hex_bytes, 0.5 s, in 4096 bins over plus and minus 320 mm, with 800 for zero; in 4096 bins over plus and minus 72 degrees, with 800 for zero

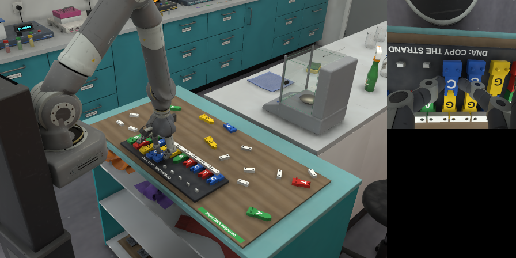R -123 885 1255, -3 100 4, -66 -6 75, 20, tips 0 -23 176, 30 113 167, 0 20 178, -30 116 164. Base. Camera 945, 0 53 85, 100 0 0

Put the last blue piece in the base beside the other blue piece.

7FD7FA848800800800F7E800800800800800800800800800800800800800800800
